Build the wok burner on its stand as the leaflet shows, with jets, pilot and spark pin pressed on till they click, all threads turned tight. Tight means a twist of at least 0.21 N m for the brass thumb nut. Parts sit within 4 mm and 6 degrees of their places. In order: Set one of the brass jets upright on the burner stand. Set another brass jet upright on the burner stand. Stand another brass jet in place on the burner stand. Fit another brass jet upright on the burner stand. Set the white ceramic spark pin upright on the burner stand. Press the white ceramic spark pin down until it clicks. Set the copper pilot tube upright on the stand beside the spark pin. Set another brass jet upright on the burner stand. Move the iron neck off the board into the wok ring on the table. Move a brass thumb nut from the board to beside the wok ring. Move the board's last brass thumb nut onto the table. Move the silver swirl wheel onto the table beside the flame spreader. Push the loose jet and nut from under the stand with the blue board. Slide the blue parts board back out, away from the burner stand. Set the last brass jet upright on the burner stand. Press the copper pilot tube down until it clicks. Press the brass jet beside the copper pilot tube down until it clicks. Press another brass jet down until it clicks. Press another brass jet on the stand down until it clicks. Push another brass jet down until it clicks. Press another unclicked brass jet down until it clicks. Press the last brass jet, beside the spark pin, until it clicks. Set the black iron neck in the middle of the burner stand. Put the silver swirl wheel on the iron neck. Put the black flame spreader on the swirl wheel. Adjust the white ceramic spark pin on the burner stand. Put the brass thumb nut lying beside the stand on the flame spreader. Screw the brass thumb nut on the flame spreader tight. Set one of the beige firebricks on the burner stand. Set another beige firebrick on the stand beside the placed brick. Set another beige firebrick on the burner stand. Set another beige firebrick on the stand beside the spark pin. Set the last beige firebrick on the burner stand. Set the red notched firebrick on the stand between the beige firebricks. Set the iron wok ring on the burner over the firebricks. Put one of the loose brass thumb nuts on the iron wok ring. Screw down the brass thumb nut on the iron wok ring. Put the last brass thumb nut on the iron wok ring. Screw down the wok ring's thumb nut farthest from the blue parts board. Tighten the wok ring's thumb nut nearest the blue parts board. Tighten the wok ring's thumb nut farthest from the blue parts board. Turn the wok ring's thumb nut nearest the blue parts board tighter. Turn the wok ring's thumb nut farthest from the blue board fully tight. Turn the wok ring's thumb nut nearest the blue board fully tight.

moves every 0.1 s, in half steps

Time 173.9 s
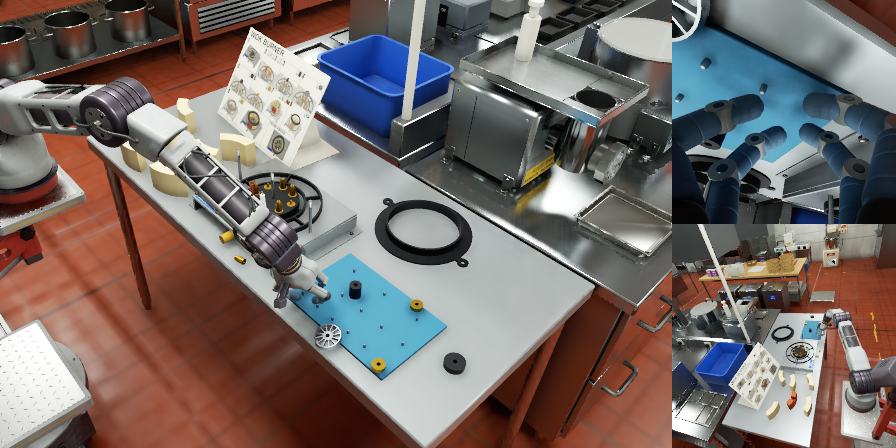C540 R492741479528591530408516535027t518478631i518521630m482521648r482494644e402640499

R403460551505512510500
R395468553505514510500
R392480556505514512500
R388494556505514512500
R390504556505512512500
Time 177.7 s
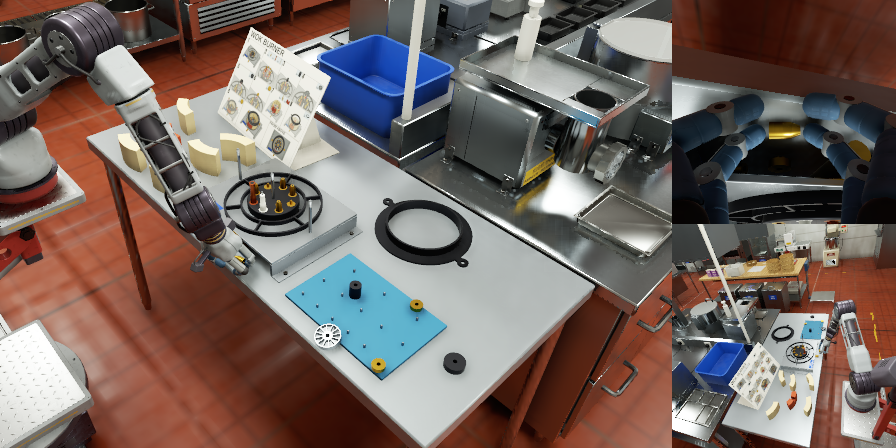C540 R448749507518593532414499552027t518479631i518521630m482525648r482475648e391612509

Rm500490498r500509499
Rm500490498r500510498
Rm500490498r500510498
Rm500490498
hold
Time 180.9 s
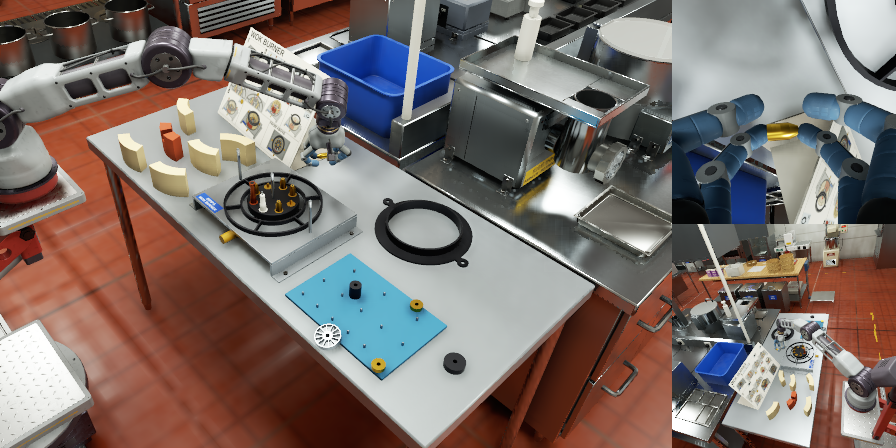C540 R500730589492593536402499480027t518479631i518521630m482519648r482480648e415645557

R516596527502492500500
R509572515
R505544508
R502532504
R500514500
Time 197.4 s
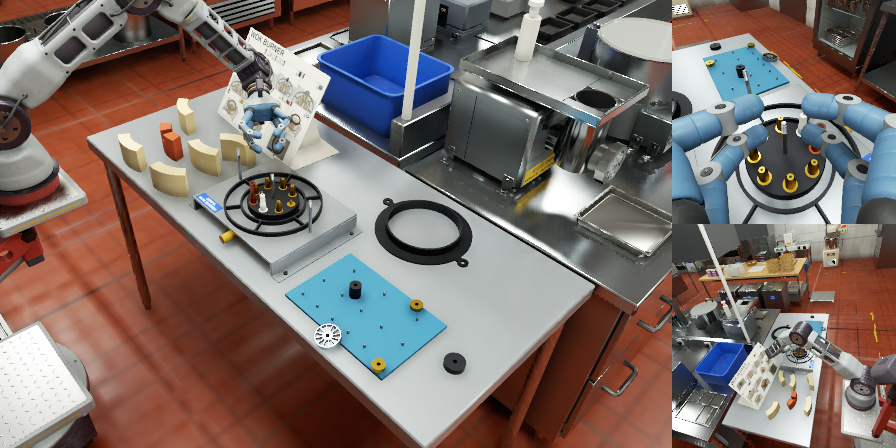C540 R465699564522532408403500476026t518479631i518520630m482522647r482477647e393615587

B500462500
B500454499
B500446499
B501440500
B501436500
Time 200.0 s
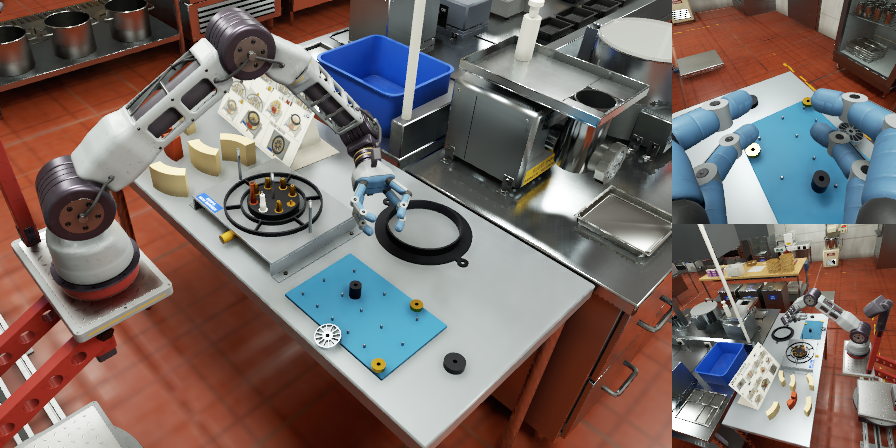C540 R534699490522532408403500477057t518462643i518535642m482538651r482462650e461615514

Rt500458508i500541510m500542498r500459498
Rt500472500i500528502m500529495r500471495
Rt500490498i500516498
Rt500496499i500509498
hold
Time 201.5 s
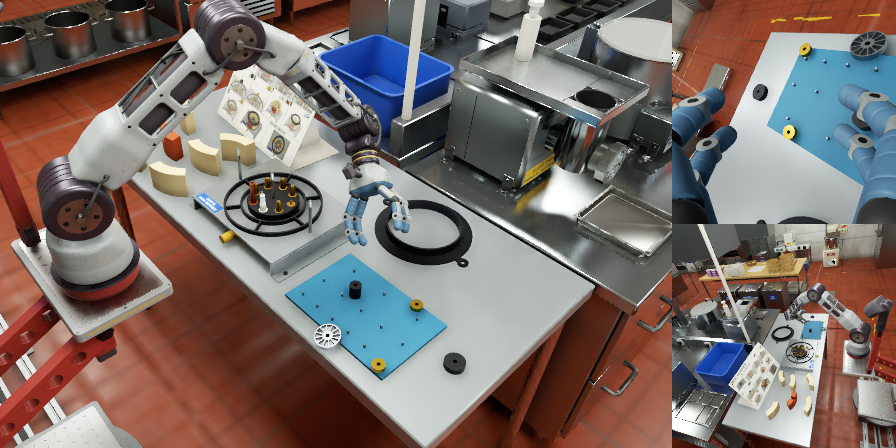C540 R530706488519557420424560526088t518446647i518550647m482549647r482450647e457607508

R491518491540548445500t500507500i500489500m500488500r500512500
R491518493541550449500t500508500i500488500m500489500r500512500
R491518493539552451500t500508500i500488500m500489500r500512500
R489516491539556453500t500508500i500488500m500488500r500512500
R491518491537558457500t500508500i500488500m500488500r500512500
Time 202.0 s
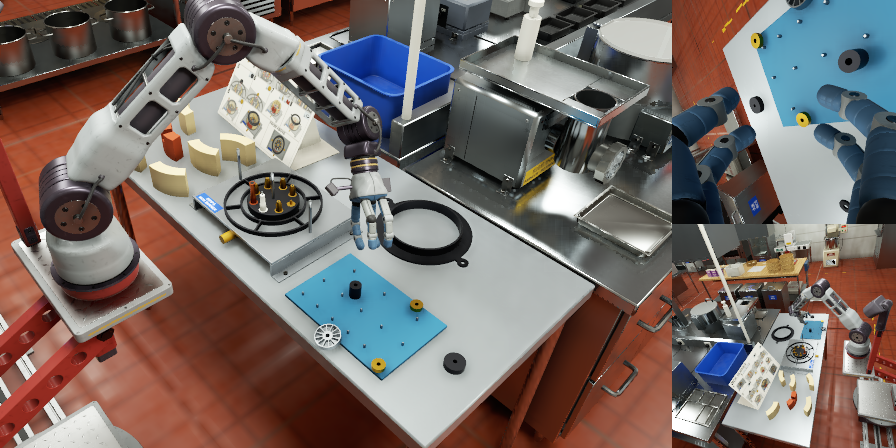C540 R528711486515576437481565574059t518458647i518533647m482533647r482468647e455600500

R491518491537560459500t500509500i500488500m500488500r500512500
R491520493536564463500t500510500i500489500m500489500r500507500
R489518491536566465500t500511500i500494500m500495500r500505500
R491520491536566469500t500511500i500496500m500496500r500504500
R491518491534568472500t500511500
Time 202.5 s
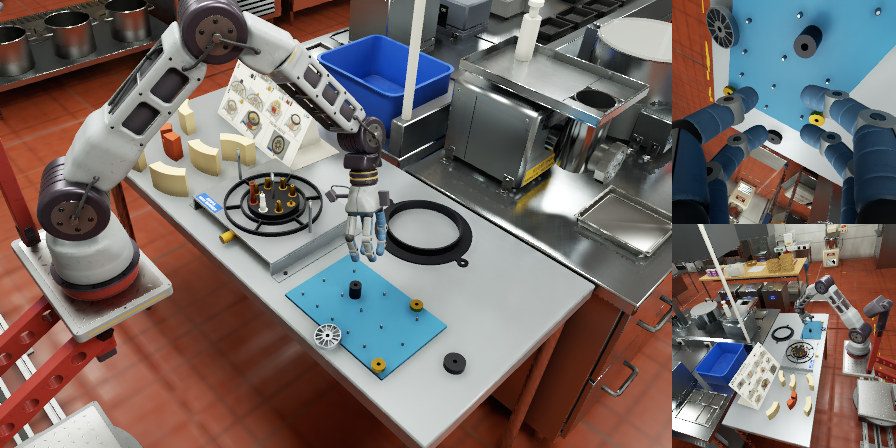C540 R525716485510589456540537584033t518472647i518521647m482522647r482478647e453597492

R491520491532570476500t500503499i500494498m500494498r500506498
R489520491533572480500t500507497i500488496m500487496r500513496
R491520491533574484500t500501500i500499500m500499500r500501500
R491520491531574488500t500502500i500504501m500504501r500496501
R491520491530574492500t500500501m500507502
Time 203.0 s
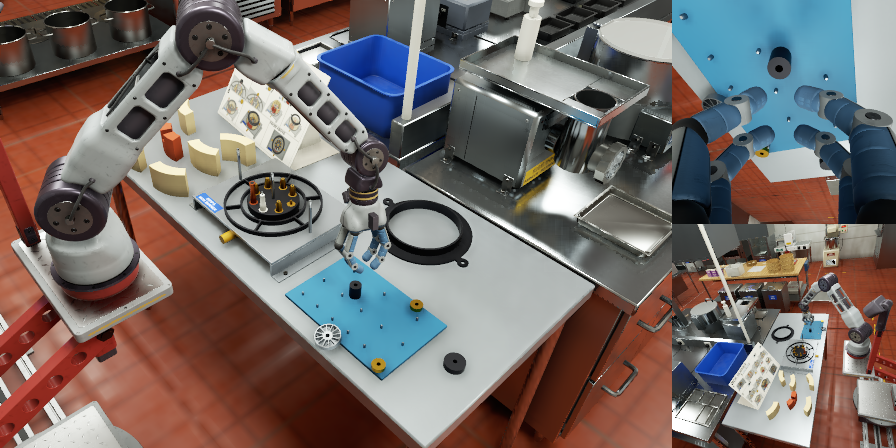C540 R523722483504598481593503537022t518479646i518518646m482517646r482482646e454595484

R489520491528574494500i500504501
R491520491526574498500
R491522493524566500500
R496528496516542501500
R498528498508520499500
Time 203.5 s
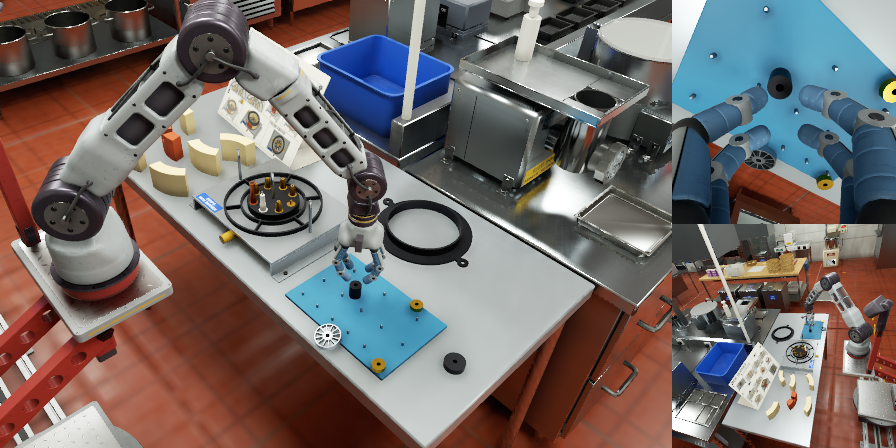C540 R521729481500600500599500484024t518480646i518520647m482520646r482480646e457597477

R498518500
hold
hold
hold
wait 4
R498516506
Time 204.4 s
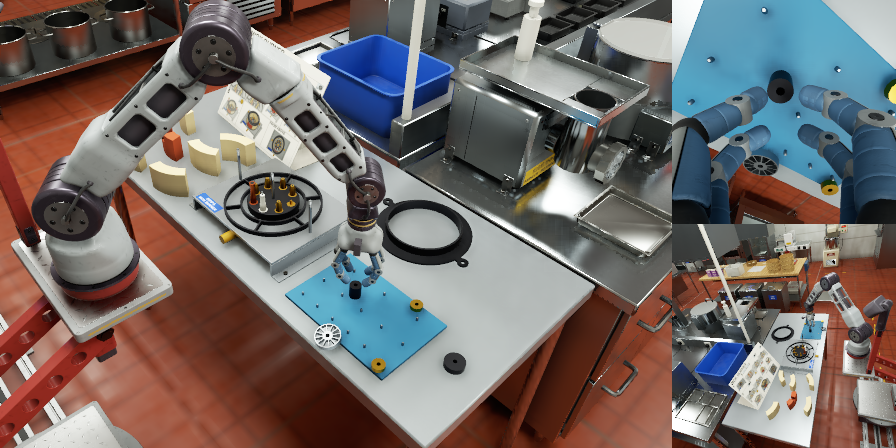C540 R520730481500600500599500483024t518480646i518520647m482520646r482480646e457598477

R497532512
R497544512
R499542508
R498540504
R498530500500500500500
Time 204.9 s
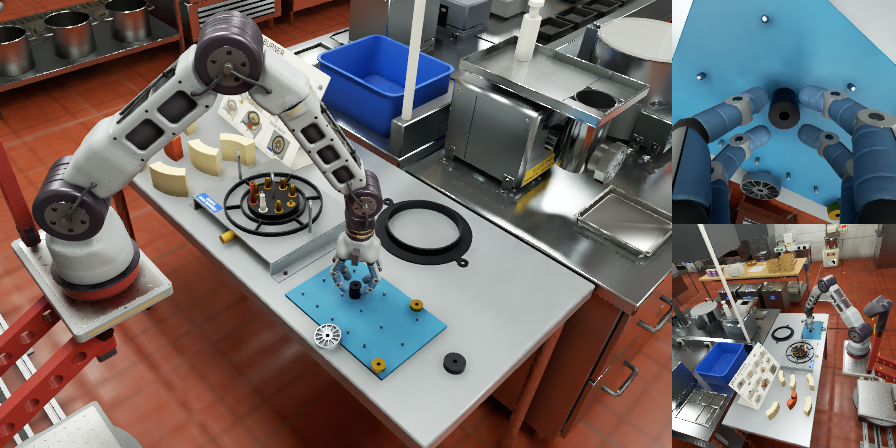C540 R520740484500600500599500483024t518480646i518520647m482520646r482480646e462603478

R498518498
hold
hold
Rt500501500i500498500m500499500r500501500
Rt500504500i500495500m500496500r500504500
hold
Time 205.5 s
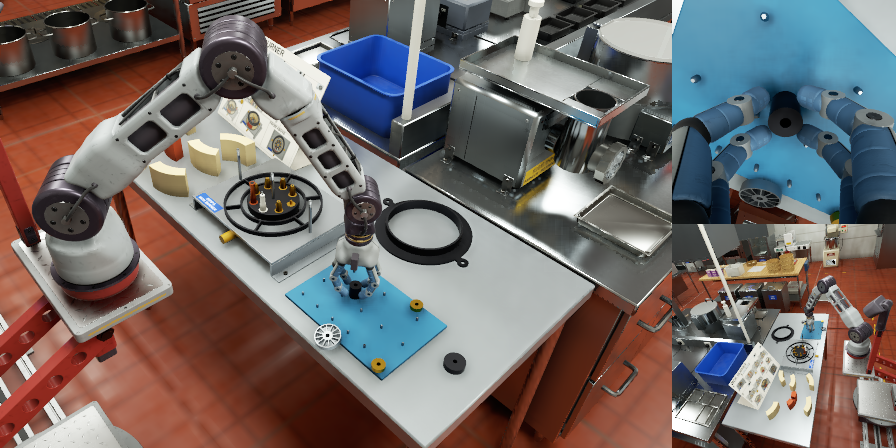C540 R520742484500600500599500483019t518482646i518517647m482518646r482482646e464604478

Rt500504500i500495500m500496500r500504500
Rt500504500i500495500m500495500r500504500
Rt500504500i500495500r500504500
Rt500504500i500495500m500495500r500504500
Rt500504500i500495500m500495500r500504500
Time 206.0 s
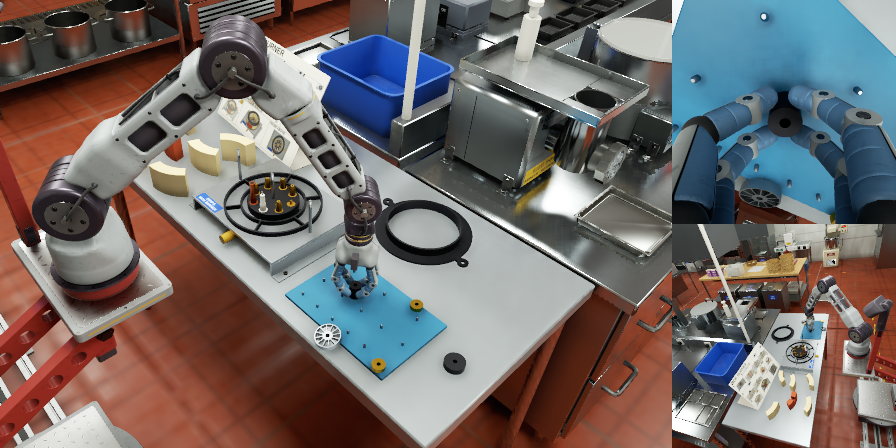C540 R520742484500600500599500483007t518488646i518511647m482512646r482487646e464604478

Rt500504500i500494499m500495500r500504500
Rt500504500i500494499m500495500r500504500
Rt500504501i500495500m500495500r500504501
Rt500504500m500501500r500505500
Rt500499500r500505500
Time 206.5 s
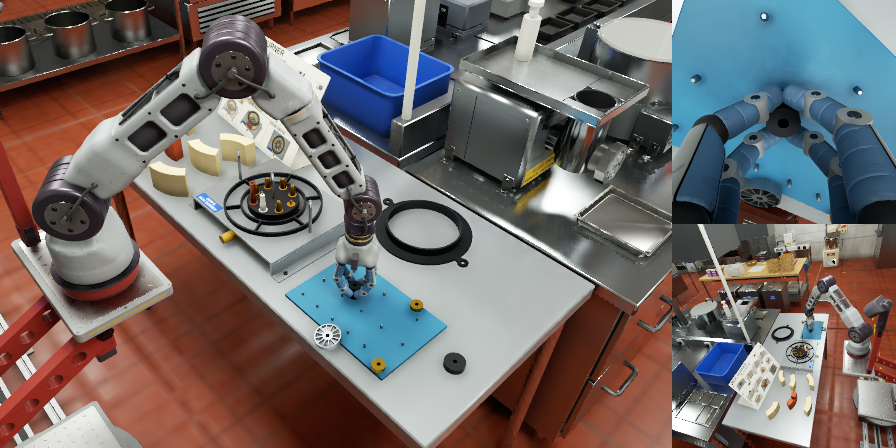C540 R520742484500600500599500483000t519493647i518507648m482508647r482492647e464604478

Rt500510495i500485492m500485493r500515493
Rt500528483i500461472m500460473r500537474
Rt500541468i500449447m500447449r500549450
Rt499540464i500450443m500450444r500548445
hold
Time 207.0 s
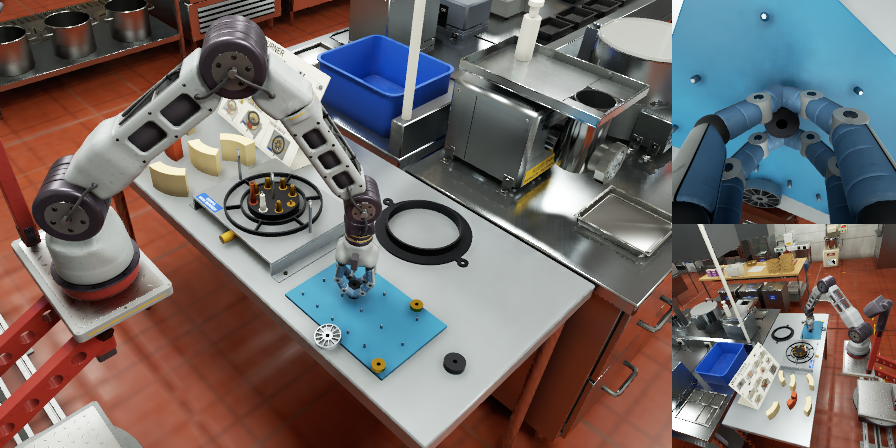C540 R520742484500600500599500483000t520496645i518502645m482503644r482497645e464605478

hold
R502482502
R510466505500504500500
R541464517500518500500i500450443
R576480533500534500500r500548446
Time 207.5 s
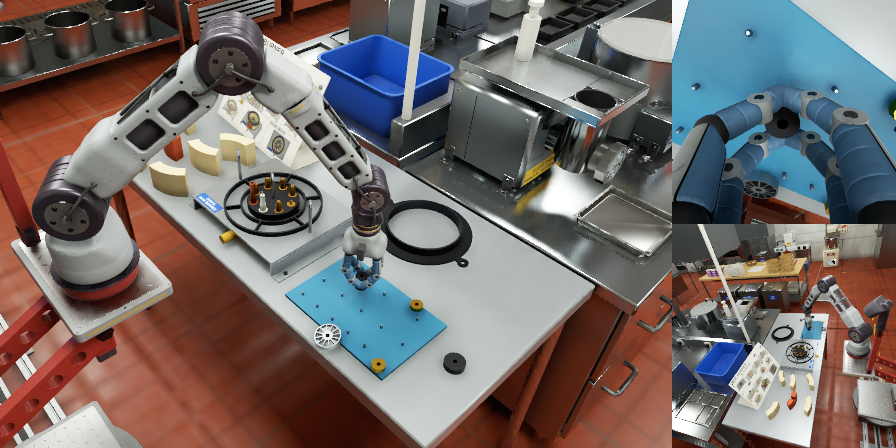C540 R526737486500600500597500474000t520497644i518502645m482503644r482497644e463603479

R603496545500544500500
R614508552502550500500
R618514554502552500500
R614514550502550500500
R595518541502542498500
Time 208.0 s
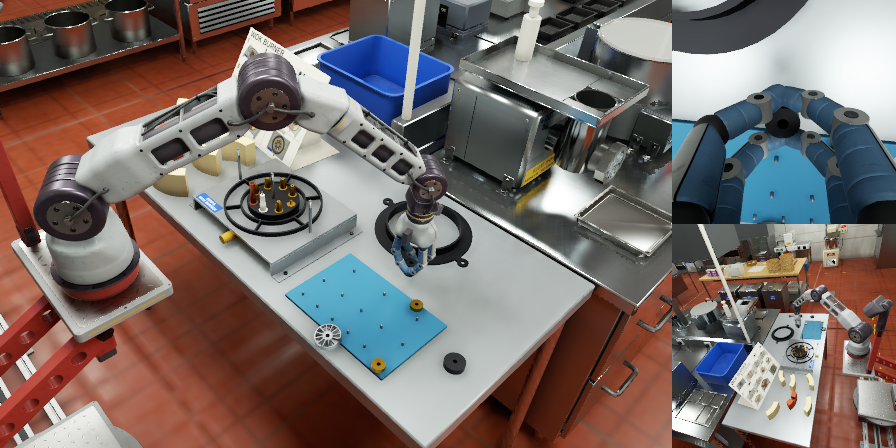C540 R553739498500600501578501438000t521497645i518502645m482503644r482497644e476623486

R570522531502532498500
R539524517500518498500
R515526507t497537467r500548447
R502516500
Rt497536469
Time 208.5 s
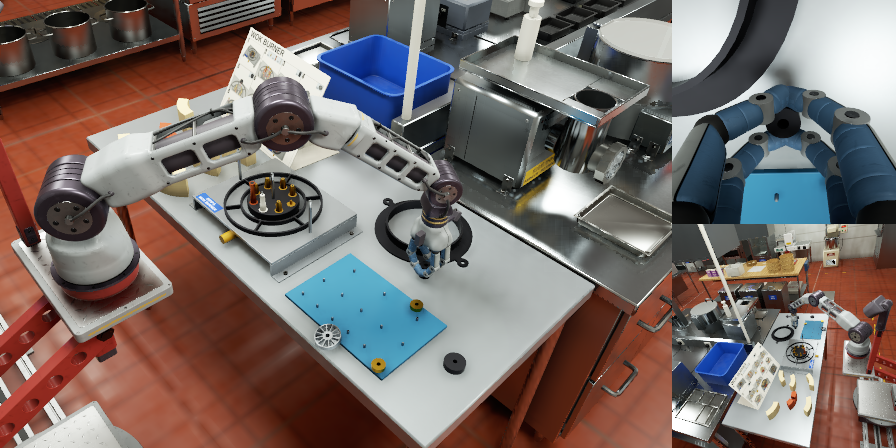C540 R563744503501600501568501426000t521499643i518504646m482503645r482498644e482636488

Ri500448442
Ri500448441
Ri500448442m500450445r500548448
Rt497525481i500457462m500459464r500539466
Rt498502497i500487489m500489491r500510492
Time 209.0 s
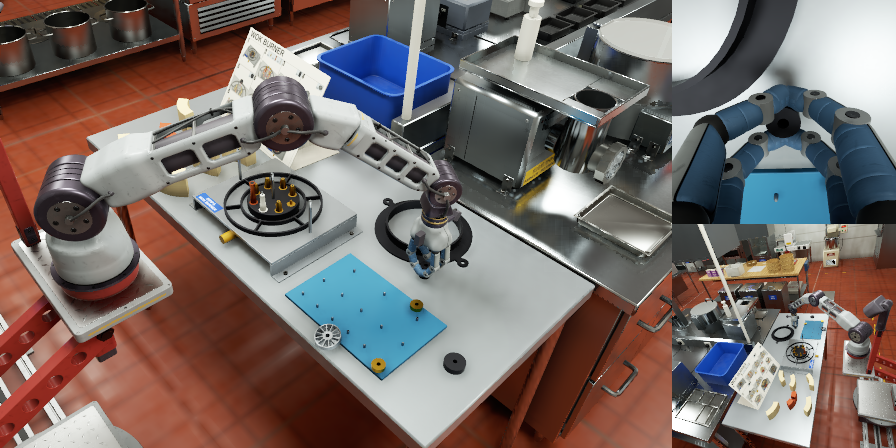C540 R563745503501600501568500426000t521498643i518505646m482503645r482497644e481636488

Rt498482503i500513500m500515501r500485502
Rt499481503i500517500m500518502r500482502
R500500500i500515502m500520504r500481504
Rt499491502m500511502r500485502
Rt498495502m500504501r500489502
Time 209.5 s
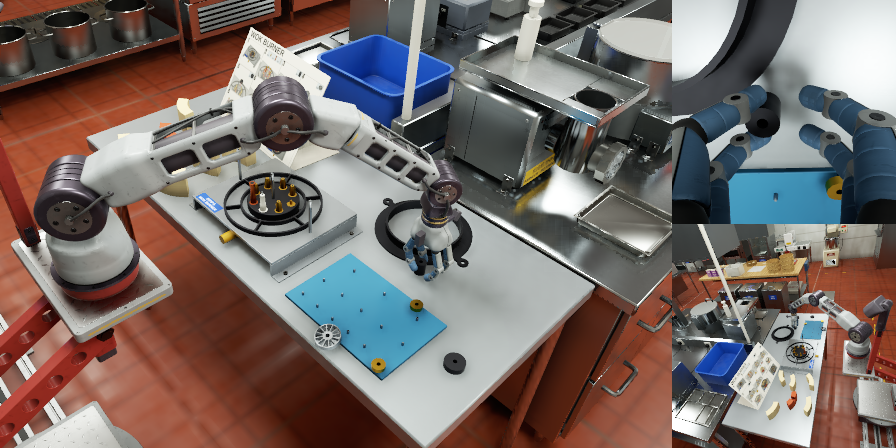C540 R563744503501600501568500426025t520479646i518520646m482521646r482481646e481635488

Rt498496501r500491501
Rt498497501r500494501
R500500500t498499500i500501500
R500484500t500505498i500495498m500494498r500506498
R500466496t500511497i500488496m500487496r500515496
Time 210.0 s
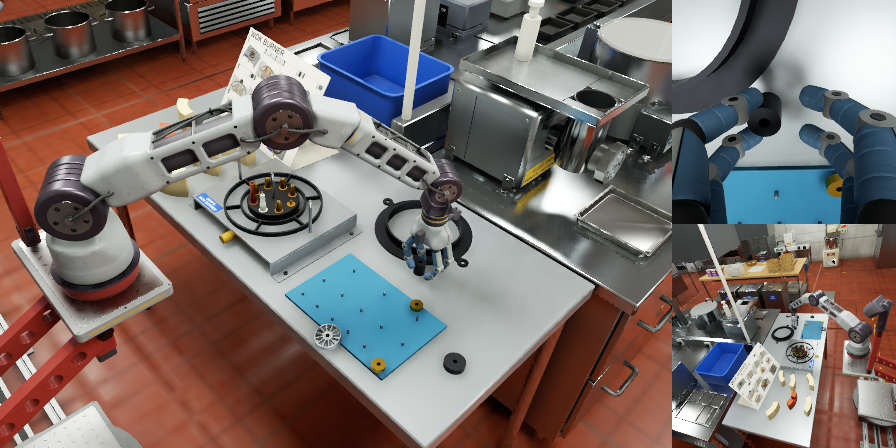C540 R562742503501600501568500427025t518478646i518519646m482519646r482475646e481635488

R492446478500494500500t501512496i500486495m500485495r500517495
R485440453500488500500i500490497m500490497
R474452420500482500500t500494502i500510503m500510503r500494503
R465474394498476502500
R462484388498474502500i500512504
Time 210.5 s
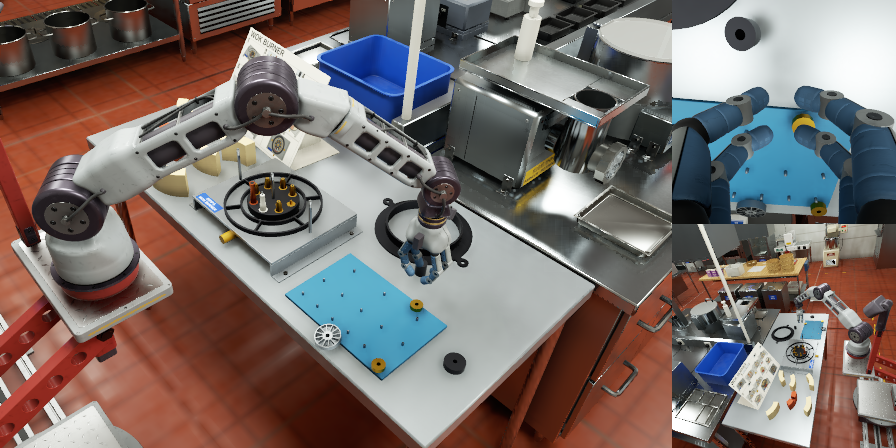C540 R556731484500600501578500438023t518480646i518518646m482518646r482481646e476622479

R465490400498476502500
R477506433498484500500
R490522469500492500500
R497518492
hold
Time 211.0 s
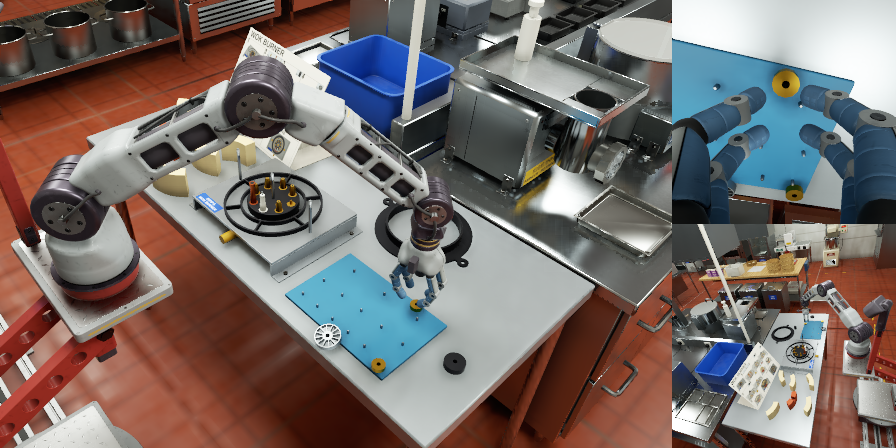C540 R552733472500600501584500446027t518479646i518521647m482521647r482479647e474618471

R500500500
hold
R500502500498498500500
R504514504498492500500
R507528510500488500500
R509542513500484500500
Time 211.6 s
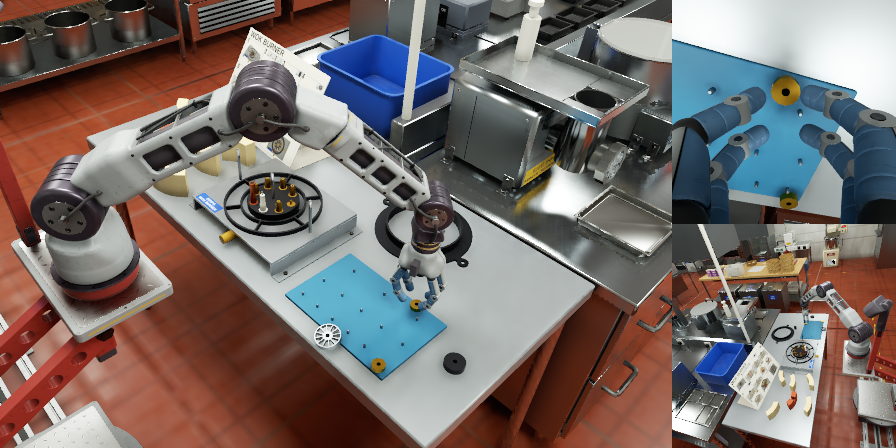C540 R553737473500600500588500452027t518479646i518521647m482521647r482479647e475621472

R511546511500482500500
R507544508500488500500
R502532504
R500516502
hold
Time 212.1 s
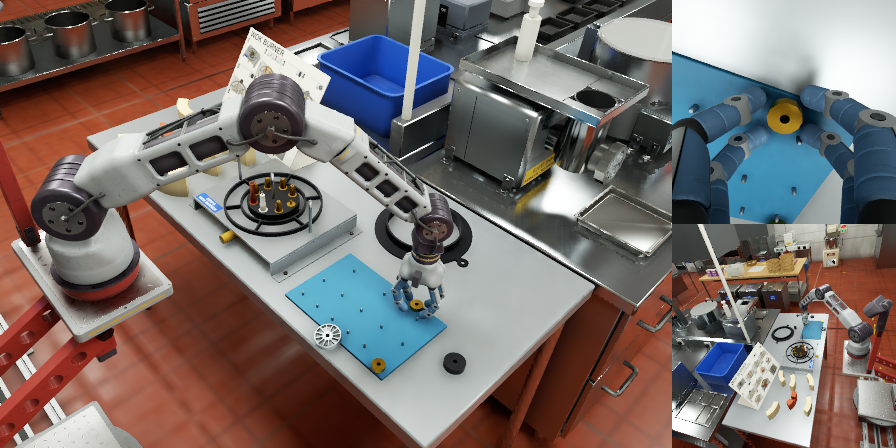C540 R554746474500600500591500458027t518479646i518521647m482521647r482479647e479627473

R500500500
hold
Rt500501500i500498500m500498500r500502500
Rt500505500i500495500m500495500r500506500
Rt500508500i500491500m500492500r500509500
Rt500510500i500495500m500495500r500506500
Rt500505500i500495500m500495500r500506500
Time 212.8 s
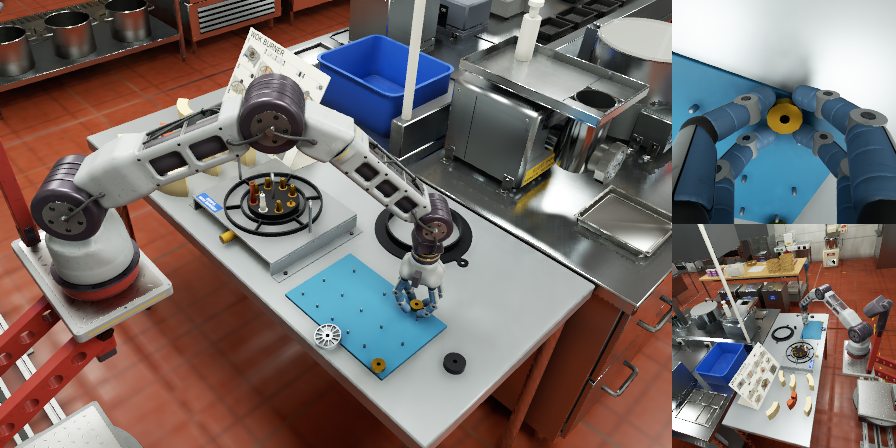C540 R554746474500600500591500458013t518486647i518515647m482515647r482486647e479627473

Ri500498500r500502500
Rt500503499i500493498m500493498r500507498
Rt500506497i500489496m500490496r500510496
Rt500505498i500492497m500493497r500508497
Rt500505498i500492497m500493497r500508497
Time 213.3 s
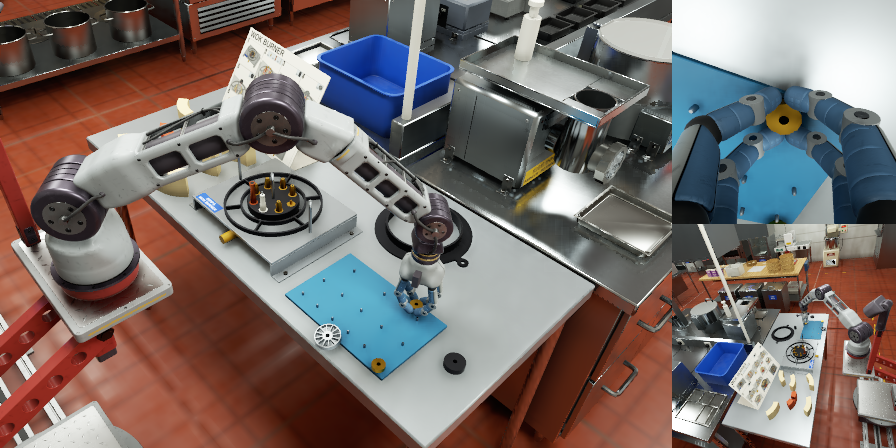C540 R554746474500600500591500458001t518491645i518508645m482508645r482492645e479627473

Rt500505499i500492497m500493498r500508497
Rt500506498i500491496m500492497r500509496
Ri500491496m500492497r500509496
R500498500i500493497m500493497r500507497
R500484500t500503499i500494498m500495498r500506498
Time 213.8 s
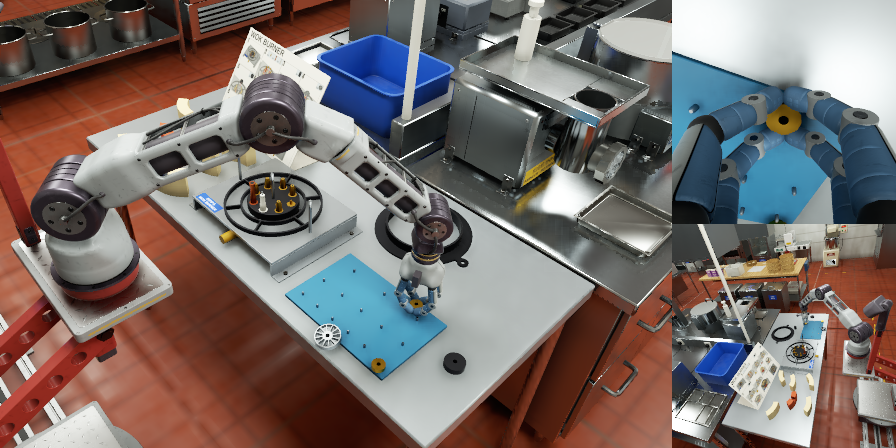C540 R554745474500600500591500458000t519492645i518507645m482507645r482493645e479627473

R504472504500502500500t500502499i500496499m500496499r500504498
R525470520500514500500m500497499r500504499
R547480543500528502500t500501500i500497499m500498500r500503499
R564498560502540502500
R571514565502544500500i500498500m500499500r500502500
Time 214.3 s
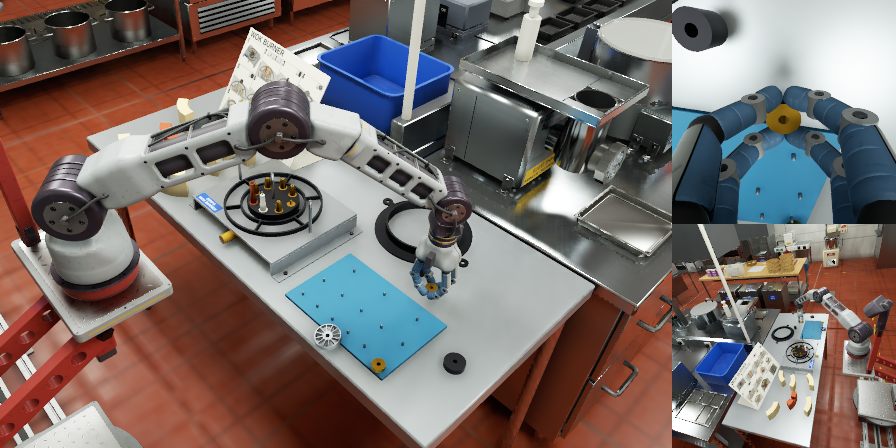C540 R565741484499600501579501439000t519492646i518508646m482508646r482492646e481632477

R558526556502538500500t499500500i500499500r500501500
R539528539502526500500i500499500
R521528519m500499500r500501499
R508524505500504500500i500500499m500501500
R502514500
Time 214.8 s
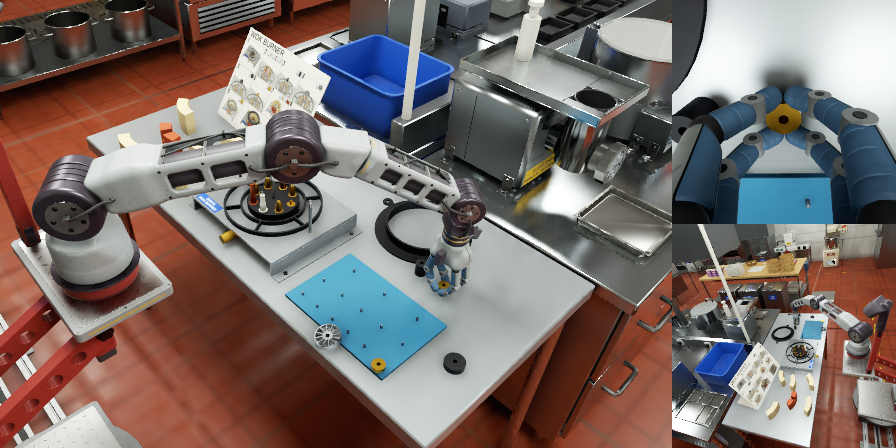C540 R573748491499600502568502426001t518491646i518508646m482508646r482492646e487649481

R500504500r500501500
Rr500500501
hold
Rt500499500i500500501r500499500
Rt500496501i500503501m500503501r500497500
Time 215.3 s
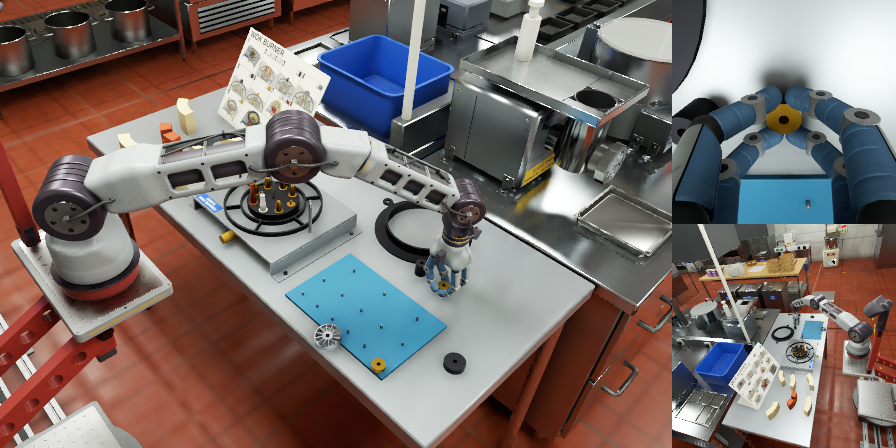C540 R572748491499600502568502426002t519491646i518509646m482509646r482491646e487649481

Rt500491501i500508501m500509501r500491500
Rt500489501i500512501m500512501r500488501
Rt500491500i500511500m500511500r500489500
Ri500507500
Rm500505500r500497500
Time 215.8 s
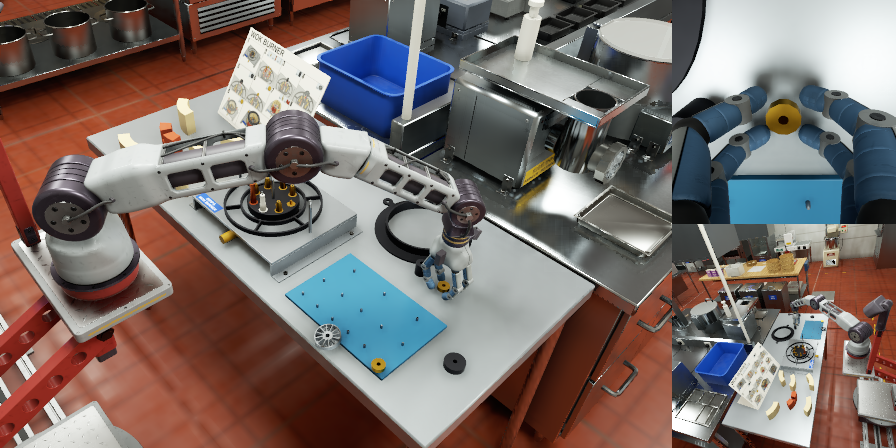C540 R572748491499600502568502426026t519479647i518521646m482521646r482479646e487649481

Rm500502500
Rm500500501
Rm500499500
R500498500
R500486498
R495472492
R476462468
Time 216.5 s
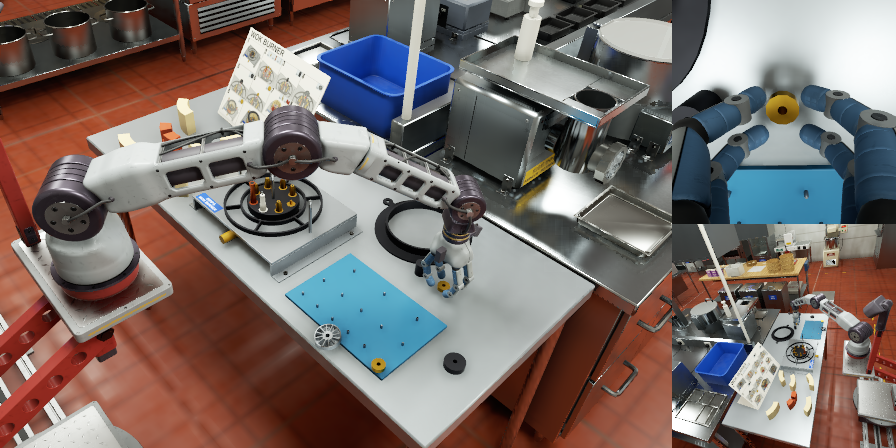C540 R572744490499600502568502427027t519479647i518522646m482521646r482478647e486646481

R456462439
R440468416
R433478406
R429480403498500500500
R429480405
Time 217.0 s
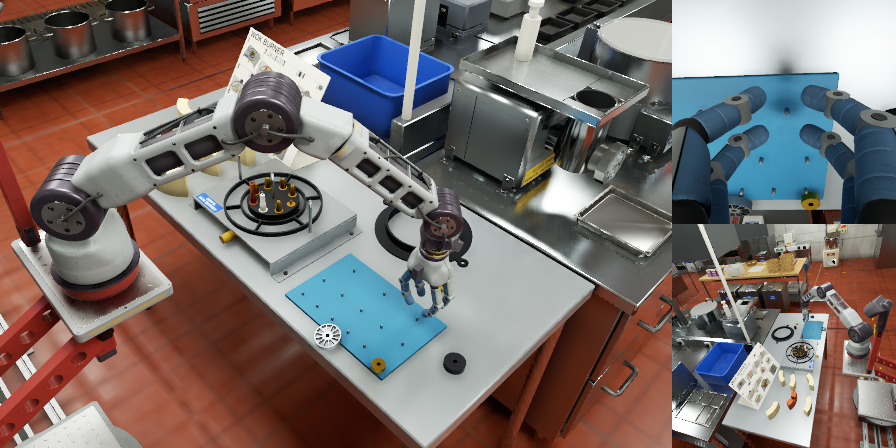C540 R555737467500600501568501426027t519479647i518522646m482521646r482478647e478624469

R429480405
R429480403
R429480403498500500500
R431480405
R433482408
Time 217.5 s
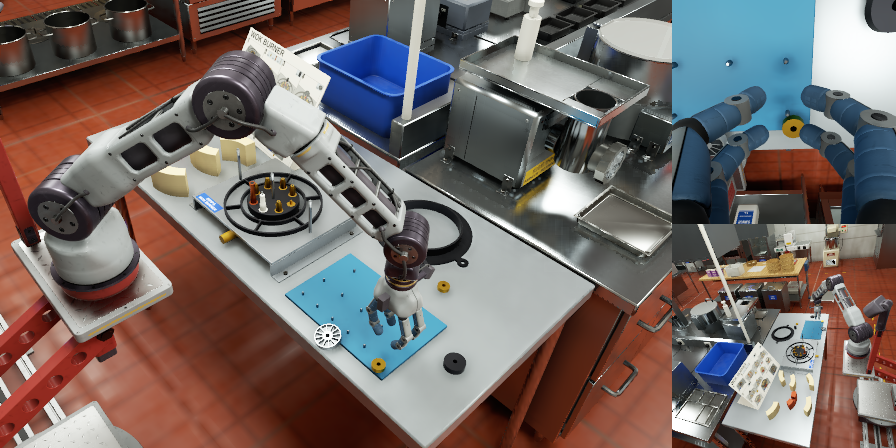C540 R536732441500600501568500427027t519479647i518522646m482521646r482478647e467609456

R440488418
R460504445
R480518475
R495518492
hold
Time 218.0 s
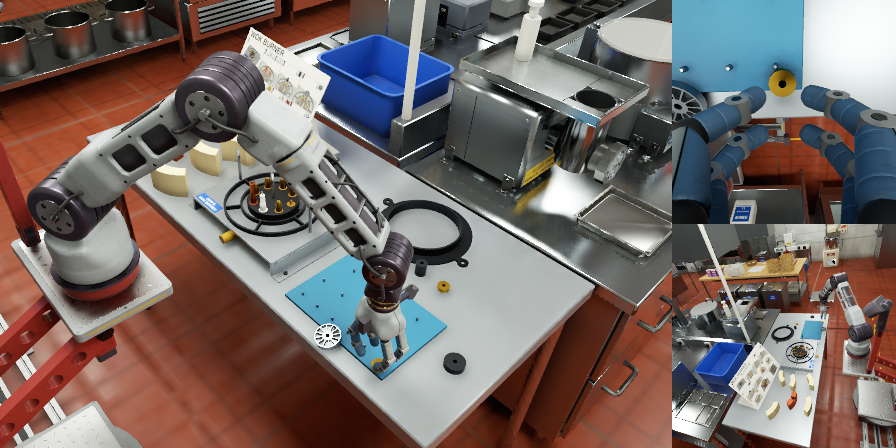C540 R529733431500600500568500427027t519479647i518522646m482521646r482478647e462607449

R500500500
hold
R500502502
R504516506
R509530509
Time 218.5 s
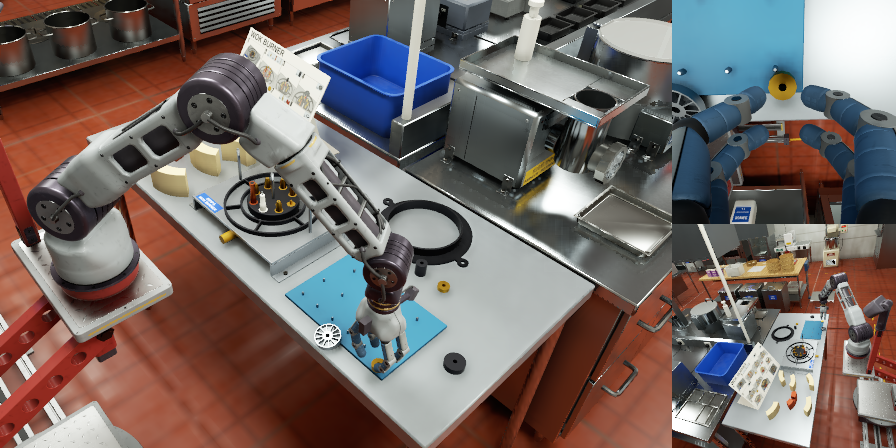C540 R529735431500600500568500427027t519479647i518522646m482521646r482478647e463607449

R509542513
R509548513
R507542508
R502532502
R500516500
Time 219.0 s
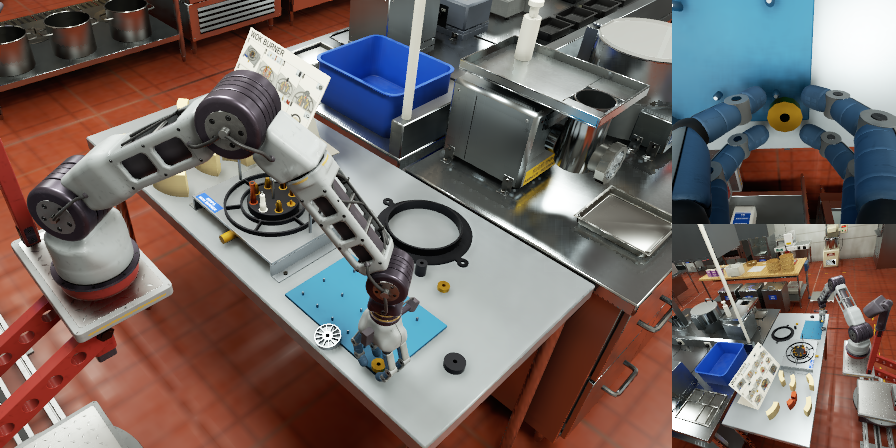C540 R531746433500600500568500427027t519479647i518522646m482521646r482478647e468614449

hold
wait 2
Rt500502500i500499500m500499500r500502500
Rt500506500i500495500m500495500r500506500
Rt500509500i500492500m500492500r500509500
Rt500505500i500490500m500490500r500505500
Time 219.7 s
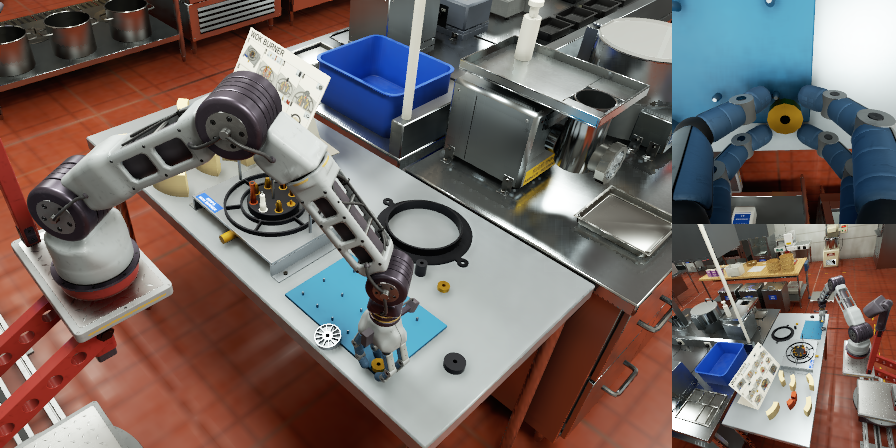C540 R531746433500600500568500427018t519484647i518518647m482518646r482483647e469614449

Rt500505500i500495500m500495500r500506500
Rt500500499i500495500m500496500r500505500
Rt500504498i500497498m500497498r500505498
Rt500508497i500491496m500492496r500509496
Rt500512495i500487493m500486493r500514492
